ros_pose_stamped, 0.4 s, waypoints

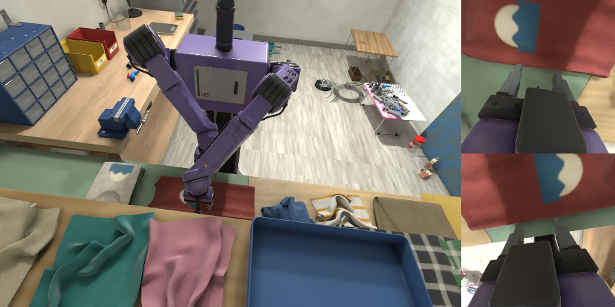R 339 -17 869, 11 0 -99, 0 -100 0, 63. L 490 -17 868, -11 0 -99, -1 100 0, 63. Base. Camera 913 98 1686, -65 -3 -76, -11 99 6
right_pose: {position: {x: 0.3385, y: -0.0167, z: 0.8685}, orientation: {x: -0.999, y: -0.002, z: -0.053, w: 0.000}}
right_gripper: {position: 0.0633}
left_pose: {position: {x: 0.4898, y: -0.0167, z: 0.8683}, orientation: {x: 0.005, y: -0.999, z: 0.001, w: 0.053}}
left_gripper: {position: 0.0635}
base: {forward: 0.0000, left: 0.0000, turn_left: 0.000}

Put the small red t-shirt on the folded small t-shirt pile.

right_pose: {position: {x: 0.3409, y: -0.0148, z: 0.8582}, orientation: {x: -0.999, y: -0.002, z: -0.052, w: 0.000}}
right_gripper: {position: 0.0663}
left_pose: {position: {x: 0.4882, y: -0.0154, z: 0.8589}, orientation: {x: 0.001, y: -0.999, z: 0.000, w: 0.047}}
left_gripper: {position: 0.0675}
